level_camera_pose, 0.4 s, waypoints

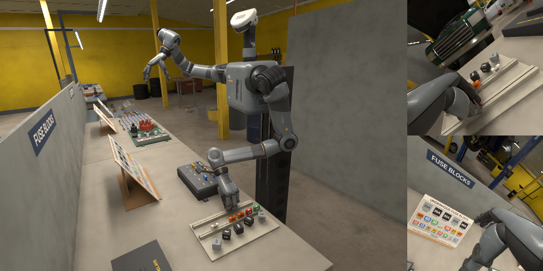R -252 79 1164, 0 100 0, -96 0 -28, 96, tips 17 -13 122, 29 106 123, 6 107 125, -18 107 121. L 63 584 729, 4 99 -9, -45 10 89, 3, tips 16 -37 124, 24 -57 125, 6 -56 125, -13 -40 66. Base. Camera 626, -2 33 94, 100 6 0
R437520541500600500404500472096t500500500i500500500m500500500r500500500 L516646432504599491455510589003t500500500i500500500m500500500r500500500 B500500500

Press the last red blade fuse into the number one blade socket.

L516644432504599491455510589000t509451467i498525487m500525483r500500497
